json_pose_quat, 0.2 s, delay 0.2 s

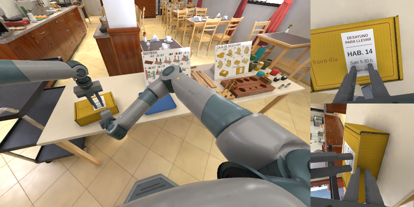R 597 197 70, 79 44 -42, -42 -10 -90, 12. L 660 215 89, 2 0 -100, 22 -98 0, 30. Base. Head -15 48. Camera 131 -20 607, 64 -18 -74, -27 -96 0
{"right": {"position": [0.597, 0.197, 0.070], "rotation": [0.480, -0.699, 0.469, -0.245], "gripper": 0.012}, "left": {"position": [0.660, 0.215, 0.089], "rotation": [0.000, -0.994, -0.108, -0.009], "gripper": 0.030}, "base": [0.000, 0.000, 0.000], "head": [-0.268, 0.836]}

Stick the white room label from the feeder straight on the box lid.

{"right": {"position": [0.598, 0.197, 0.069], "rotation": [0.479, -0.701, 0.470, -0.243]}, "left": {"position": [0.650, 0.213, 0.086], "rotation": [-0.003, -0.994, -0.109, 0.000]}, "head": [-0.266, 0.836]}
